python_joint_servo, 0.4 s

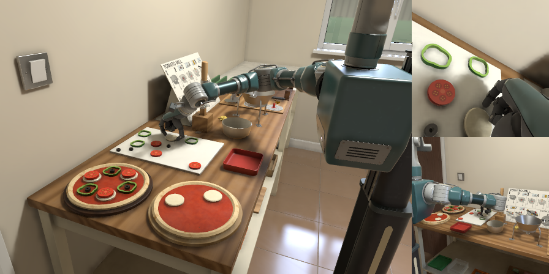R joints 69 55 -81 101 -140 73 -103, 602 -253 19, 1 0 -100, 91 -41 1, 37, tips 15 11 114, 15 82 114, 6 44 75, -10 40 66, -21 39 59. Torso joints 680. Base. Camera 257 728 507, 18 -89 -42, -97 -22 4
arm.servo_j([1.211, 0.961, -1.407, 1.756, -2.436, 1.279, -1.801])
arm.gripper.move(0.037)
arm.move_thumb(0.015, 0.011, 0.114)
arm.move_index(0.015, 0.082, 0.114)
arm.move_middle(0.006, 0.044, 0.075)
arm.move_ring(-0.010, 0.040, 0.066)
arm.move_little(-0.021, 0.039, 0.059)
torso.move(0.680)
base.move(0.000, 0.000, 0.000)

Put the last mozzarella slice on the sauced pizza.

arm.servo_j([1.195, 0.957, -1.414, 1.747, -2.455, 1.262, -1.789])
arm.gripper.move(0.028)
arm.move_thumb(0.016, 0.016, 0.107)
arm.move_index(0.016, 0.076, 0.107)
